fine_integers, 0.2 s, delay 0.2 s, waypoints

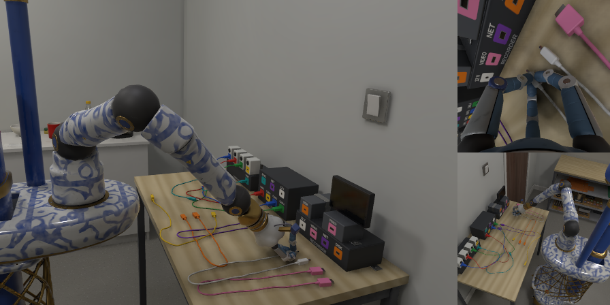R 588 -291 14, 71 3 -71, -71 -5 -71, 7, tips 0 -10 144, 12 3 145, -12 3 145. Base. Camera 59 -1050 547, 38 88 -27, 92 -39 4
58760,-29084,1403,-18093,17052,-7186,665,0,-991,14379,1165,291,14467,-1178,255,14457,0,0,0

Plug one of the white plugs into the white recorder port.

58695,-29114,3407,-18111,17080,-7152,0,0,-153,13925,-743,-407,13367,537,-281,13418,19,5,2
